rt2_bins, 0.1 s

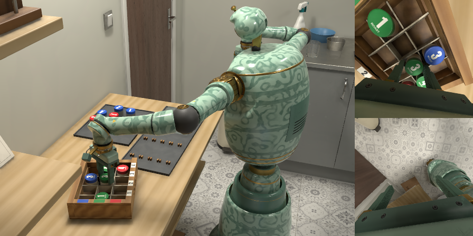R 341 -353 990, 0 0 -100, -100 8 0, 110. L 270 699 911, 0 0 -100, 100 -9 0, 48. Base. Camera -695 1463 1820, 56 -68 -48, -77 -64 1

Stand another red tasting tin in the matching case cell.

0 128 128 128 128 128 128 0 128 128 133 128 128 128 121 128 128 128
